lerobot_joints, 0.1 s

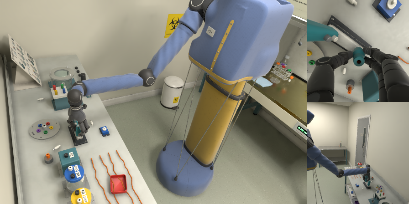R joints 38 -3 13 58 -62 -100 -63, 925 -203 80, 0 2 -100, -44 90 2, 25, tips 0 -25 175, 15 23 178, -15 23 178. Torso joints 927. Base. Camera 1231 767 1137, -52 -58 -62, -81 57 14
{"j1.pos": 37.8, "j2.pos": -2.7, "j3.pos": 13.0, "j4.pos": 58.2, "j5.pos": -62.1, "j6.pos": -100.2, "j7.pos": -63.4, "grip.pos": 16, "thumb_x.pos": 0.0, "thumb_y.pos": -24.6, "thumb_z.pos": 175.5, "index_x.pos": 15.2, "index_y.pos": 22.6, "index_z.pos": 177.6, "middle_x.pos": -15.2, "middle_y.pos": 23.4, "middle_z.pos": 177.6, "t1.pos": 927.5, "forward.pos": 0.0, "left.pos": 0.0, "turn_left.pos": 0.0}

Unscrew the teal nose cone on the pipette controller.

{"j1.pos": 40.9, "j2.pos": -2.1, "j3.pos": 14.2, "j4.pos": 52.6, "j5.pos": -74.0, "j6.pos": -101.0, "j7.pos": -78.4, "grip.pos": 7, "thumb_x.pos": 0.0, "thumb_y.pos": -5.9, "thumb_z.pos": 168.2, "index_x.pos": 15.2, "index_y.pos": 5.8, "index_z.pos": 171.5, "middle_x.pos": -15.2, "middle_y.pos": 7.2, "middle_z.pos": 172.3, "t1.pos": 927.5, "forward.pos": 0.1, "left.pos": -0.1, "turn_left.pos": 0.0}
